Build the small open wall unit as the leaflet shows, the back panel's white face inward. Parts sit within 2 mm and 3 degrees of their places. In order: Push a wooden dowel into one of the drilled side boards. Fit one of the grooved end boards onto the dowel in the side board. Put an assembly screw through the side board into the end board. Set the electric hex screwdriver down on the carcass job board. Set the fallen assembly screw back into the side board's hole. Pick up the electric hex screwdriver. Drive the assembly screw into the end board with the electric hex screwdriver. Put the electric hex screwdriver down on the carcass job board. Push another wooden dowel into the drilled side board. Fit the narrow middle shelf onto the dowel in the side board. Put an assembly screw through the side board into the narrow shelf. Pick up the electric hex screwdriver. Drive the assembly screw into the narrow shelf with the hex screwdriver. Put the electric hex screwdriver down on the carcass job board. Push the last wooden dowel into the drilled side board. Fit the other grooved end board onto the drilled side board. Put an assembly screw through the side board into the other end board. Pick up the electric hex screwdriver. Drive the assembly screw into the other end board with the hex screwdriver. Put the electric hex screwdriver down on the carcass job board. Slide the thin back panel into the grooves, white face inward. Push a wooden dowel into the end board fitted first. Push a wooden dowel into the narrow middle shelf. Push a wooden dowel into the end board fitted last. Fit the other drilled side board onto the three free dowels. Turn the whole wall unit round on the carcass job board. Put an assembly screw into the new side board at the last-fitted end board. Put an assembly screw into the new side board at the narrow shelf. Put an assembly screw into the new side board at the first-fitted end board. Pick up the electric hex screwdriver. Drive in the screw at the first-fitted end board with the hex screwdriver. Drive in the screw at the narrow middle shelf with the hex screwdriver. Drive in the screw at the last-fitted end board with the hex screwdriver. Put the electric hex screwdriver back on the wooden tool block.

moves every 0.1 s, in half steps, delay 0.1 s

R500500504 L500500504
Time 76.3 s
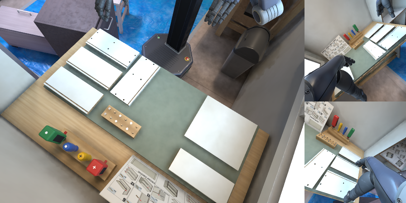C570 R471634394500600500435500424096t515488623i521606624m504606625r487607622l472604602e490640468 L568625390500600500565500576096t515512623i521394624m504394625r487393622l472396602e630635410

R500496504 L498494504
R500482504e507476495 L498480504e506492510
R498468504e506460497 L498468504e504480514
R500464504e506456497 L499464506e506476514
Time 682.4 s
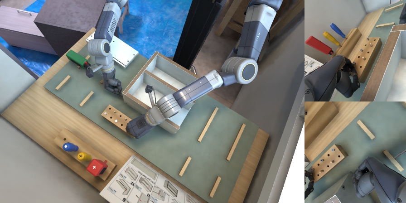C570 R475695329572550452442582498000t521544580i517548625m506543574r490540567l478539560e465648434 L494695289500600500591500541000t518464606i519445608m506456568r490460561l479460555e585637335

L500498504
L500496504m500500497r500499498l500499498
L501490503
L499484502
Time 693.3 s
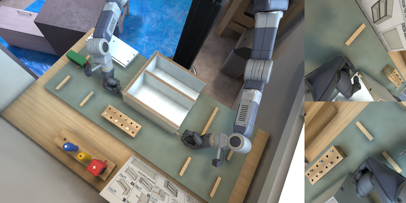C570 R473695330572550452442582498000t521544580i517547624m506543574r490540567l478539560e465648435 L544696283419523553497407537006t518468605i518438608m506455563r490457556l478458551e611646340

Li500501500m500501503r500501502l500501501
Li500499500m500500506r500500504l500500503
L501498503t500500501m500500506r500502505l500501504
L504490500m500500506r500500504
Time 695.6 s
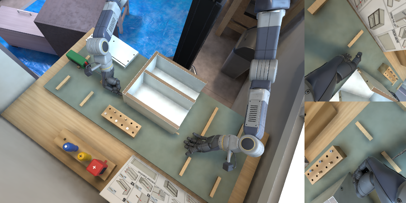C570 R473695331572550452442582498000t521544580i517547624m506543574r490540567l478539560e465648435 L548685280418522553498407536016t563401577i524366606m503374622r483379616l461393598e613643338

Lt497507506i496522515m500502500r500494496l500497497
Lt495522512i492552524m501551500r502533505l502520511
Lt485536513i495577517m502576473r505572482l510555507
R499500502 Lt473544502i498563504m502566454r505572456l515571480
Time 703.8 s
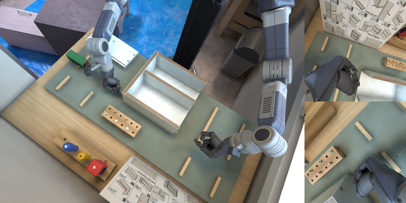C570 R473695331572550452442582499000t521544580i517548624m506543574r490540567l478539560e466648435 L554668275447558561508431572024t518475618i515415628m506457575r490460566l478461560e619634333

Lt498526499
Lt499510498i500496499
hold
hold
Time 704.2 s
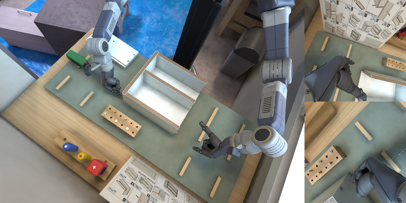C570 R473695331572550452442582499000t521544580i517548624m506543574r490540567l478539560e466648435 L554668275447558561508431572070t515511623i515396624m506457575r490460566l479461560e619634333

R508498515 L490498506496504500500t500493501i500504501
R518494534 L479494509492510498500t500485501i500512501
R531490557e511520544 L464490517488516498500t501485499i500516498
R541488576e520528560 L453486520482520500500t500488493i500513494
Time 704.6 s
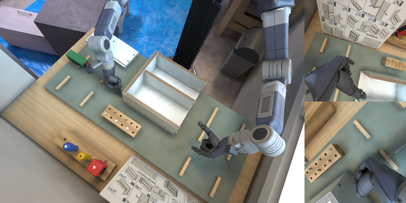C570 R476694335572550452442582499000t521544580i517548624m506543574r490540567l478539560e467651442 L551667276450561562511434574055t515501624i515405625m506457575r490460566l479461560e617633332

R547486586e535534566 L445484523478524500500t500489486i500513483
R551486588e547534561 L441484521478526500500t501490485i501511485
R551498570 L439484522478528500500t501488489i501510490
R545514548 L440484523476528499500t501488495i501510498
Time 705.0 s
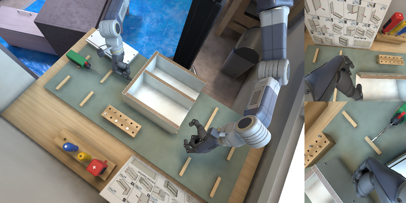C570 R487690353572550451442582499000t521544580i517548624m506543574r490540567l478539560e478659458 L539664280462571559526447580031t516486610i516423608m506457575r490460566l479461560e612632330

R533522524 L440484523476526499500t501490498i502511500
R521524507 L440486523476526499500t501491499i501505500
R511518501 L439488522478526500500t500496500i500502500
L440492525478526500500t500504499i500502499m500500499l500500499
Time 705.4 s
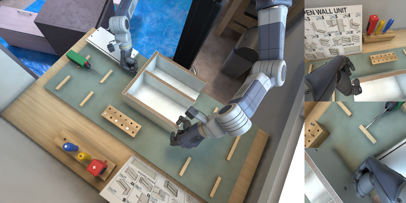C570 R493694357572550452442582499000t521544580i517548624m506543574r490540567l478539560e483662461 L528661283474581553540459582014t517474606i518433608m506457575r490460566l479461560e607631329

L440498523476528499500t500504500i500502500e480490494
L440506523476528499500t500499500i500502500e480492496
L442510524478526500500m500500501l501500500e479498500
L441512526478526500500t500496500e478500502
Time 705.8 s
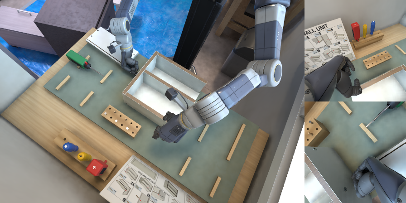C570 R493695357572550452442582499000t521544580i517548624m506543574r490540567l478539560e484662460 L513661288486590541559475576013t517474606i517435608m506457574r490460566l478461559e598628327

L441514526476526499500t500499499i500503499m500499500e477500501
L441514526476526499500t500499500i500501500
L442512524478528500500t500499499i500502499
L442514524478528500500t501499500i500499500m500500501
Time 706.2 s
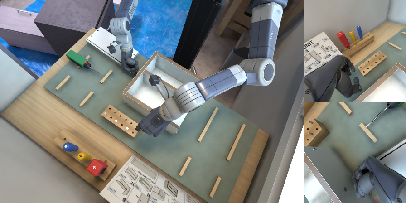C570 R493695357572550452442582499000t521544580i517548624m506543574r490540567l478539560e484662460 L502664291494596528572485568010t517472606i518436607m506456574r490460566l479461559e592627328

L442516524475526500500
L444522525478524500500t500500501
L452538522480522499500
L459554517484518501500
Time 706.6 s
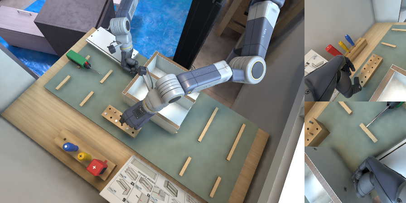C570 R493695357572550452442582499000t521544580i517548624m506543574r490540567l478539560e484662460 L489668295499599512585495553010t518471606i518435607m506456574r490460566l479461559e583627329

L470570514488514501500e495520513
L478578511491510500500
L486564509493506501500
L492540507495504502500
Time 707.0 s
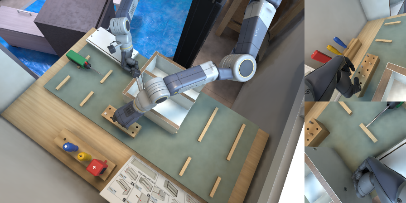C570 R493695357572550452442582499000t521544580i517548624m506543574r490540567l478539560e484662460 L482684298501600502590499543010t517471607i518435607m506456574r490460566l479461559e577631334

L495518504
L498506504
hold
hold
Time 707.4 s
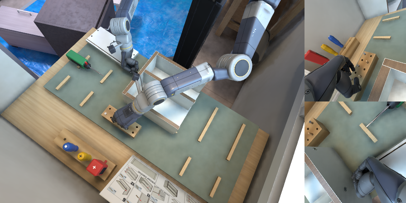C570 R493695357572550452442582499000t521544580i517548624m506543574r490540567l478539560e484662460 L481688298500600500591500542010t517471607i518435607m506456574r490460566l479461559e577632335

hold
hold
L499502502
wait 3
L499512502
L499522502
L499528502
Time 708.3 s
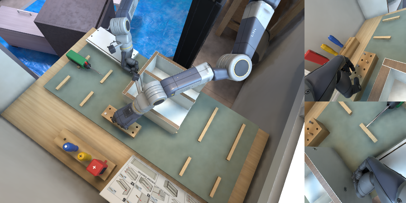C570 R493695357572550452442582499000t521544580i517548624m506543574r490540567l478539560e484662460 L481689298500600500591500542010t517471607i518435607m506456574r490460566l479461559e576633335

L499530502
L499524502
L499514502
hold
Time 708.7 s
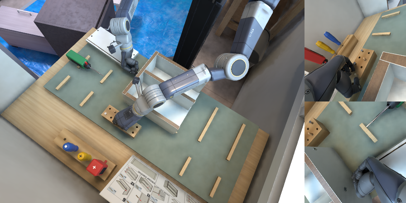C570 R493695357572550452442582499000t521544580i517548624m506543574r490540567l478539560e484662460 L481695297500600500591500542010t517471607i518435607m506456574r490460566l479461559e575634337

hold
hold
Lt500495500i500504501
hold
Li500505500
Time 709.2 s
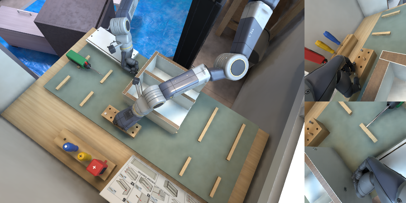C570 R493695357572550452442582499000t521544580i517548624m506543574r490540567l478539560e484662460 L481695297500600500591500542005t517467607i518438608m506456574r490460566l479461559e575634337

Lt500498500i501506500
Li501506500
Lt500499500i501505500
Lt500498500i500506500
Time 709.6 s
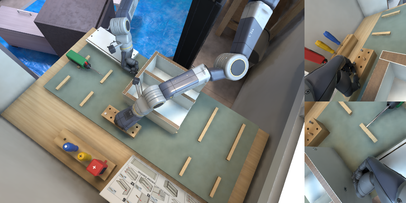C570 R493695357572550452442582499000t521544580i517548624m506543574r490540567l478539560e484662460 L481695297500600500591500542000t517465607i519444608m506456574r490460566l479461559e575634337

Lt500501499i500501499
Lt500499498i500502498m500500499r500500499
Lt501498498i501503497m500500497r500500497l500500498
Lt501497499
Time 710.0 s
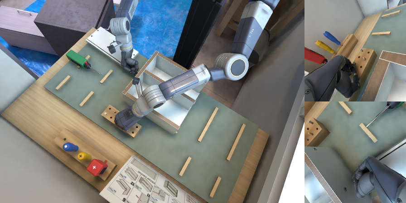C570 R493695357572550452442582499000t521544580i517548624m506543574r490540567l478539560e484662460 L481695297500600500591500542000t517465606i519446607m506456573r490460565l479461559e575634337

Lt501497499m500500497r500500497l501500497
Lt500497499i500503499m500500497r500500497
Lm500500497l501499498
Lt500497499m500500497r500500497l500499498
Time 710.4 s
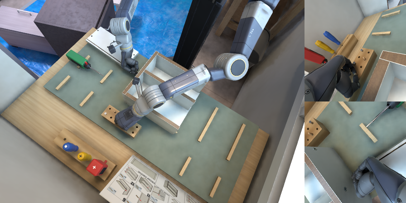C570 R493695357572550452442582499000t521544580i517548624m506543574r490540567l478539560e484662460 L481695297500600500591500542000t518465606i519446608m506456570r490460562l479461556e575634337

Li501504499m500500497l500499498
L500498504t501496499m500500497r500499498l500499498
L500492504
L499488502
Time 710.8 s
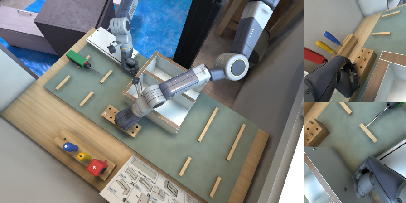C570 R493695357572550452442582499000t521544580i517548624m506543574r490540567l478539560e484662460 L481694298500600500591500542000t518464606i519446609m506456566r490459559l479459553e576634336

L499482502i500504497m500499499r500499499l500499499
L500476504
L501468503501498498500
L502460501503496499500e518484482
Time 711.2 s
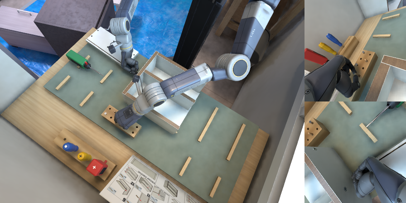C570 R493695357572550452442582499000t521544580i517548624m506543574r490540567l478539560e484662460 L482689298500600500591500542000t518464606i519446608m506455565r490458558l478458552e577633335

L505444498507492499500
L511426497513486500500
L520418497517482502500
L535424498520480501500
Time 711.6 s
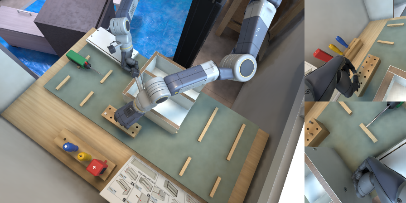C570 R493695357572550452442582499000t521544580i517548624m506543574r490540567l478539560e484662460 L484673297499600509586497551000t518464606i519446608m506455565r490458558l478458552e579628331

L555442499522476500500
L574466501523474499500e574510485
L590484505523474499500e585522493
L598494507525474500500e591530503
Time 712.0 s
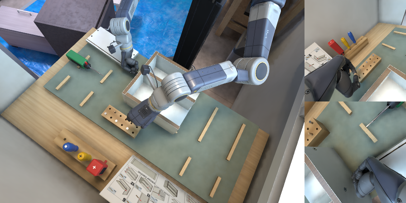C570 R493695357572550452443582499000t521544580i517548624m506543574r490540567l478539560e484662460 L500664297495597525575487565000t518464606i519446608m506455565r490458558l478458552e592629328

L600498507527472501500
L600500507525472500500
L600498507525474500500
L600498507527474501500
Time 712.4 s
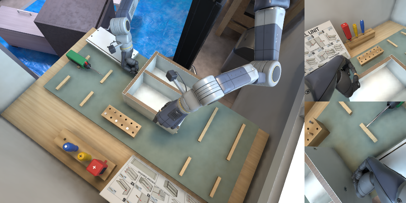C570 R493695357572550452442582499000t521544580i517548624m506543574r490540567l478539560e484662460 L522663299486590541560475576000t518464606i519446608m506455565r490458558l478458552e609636332

L600498507525474500500e576526531
L602498508525474500500e574522535
L602500508527472501500e567522540
L602498508527472501500
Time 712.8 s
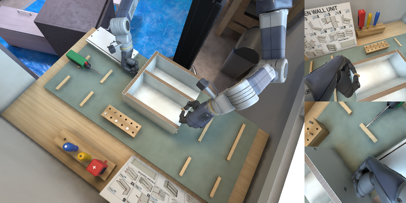C570 R493695357572550452442582499000t521544580i517548624m506543574r490540567l478539560e483662460 L545662301475581553543460581000t518464606i519446608m506455565r490458558l478458552e624642340

L599500509525474500500
L593502508525474500500
L577510509525474500500
L554518508524474501500
